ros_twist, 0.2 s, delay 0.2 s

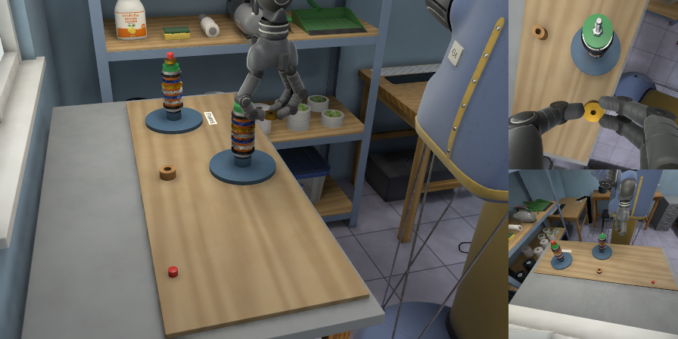R 568 -25 203, 0 1 -100, -92 -39 -1, 21, tips 0 -25 159, 15 17 160, -15 20 160. Base. Camera 732 974 668, -11 -85 -51, -99 12 2

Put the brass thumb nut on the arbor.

twist: {linear: {x: 0.069, y: -0.171, z: 0.059}, angular: {x: 0.00, y: 0.01, z: 0.72}}
gripper: {position: 0.006}
thumb: {thumb_x: 0.000, thumb_y: 0.000, thumb_z: 0.000}
index: {index_x: 0.000, index_y: 0.000, index_z: 0.000}
middle: {middle_x: 0.000, middle_y: 0.000, middle_z: 0.000}
cmd_vel: {linear: {x: 0.000, y: 0.000}, angular: {z: 0.00}}
